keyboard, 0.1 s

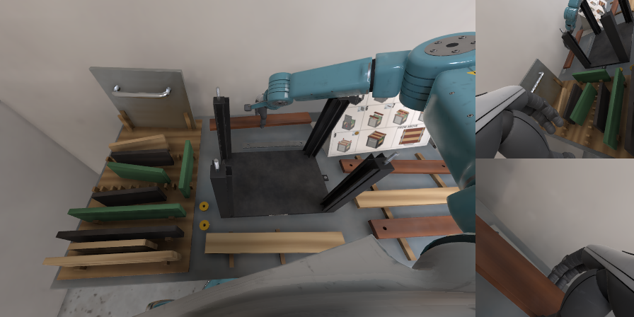R 88 471 507, 0 100 0, -8 0 100, 47, tips 15 15 124, 24 77 125, 7 77 125. L -504 213 103, 0 100 0, -56 0 -83, 37, tips 15 -21 124, 24 -73 126, 6 -73 125. Base. Head -16 56. Camera 554, 0 82 57, 100 0 0

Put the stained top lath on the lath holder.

R> d2 r23 s2 x15
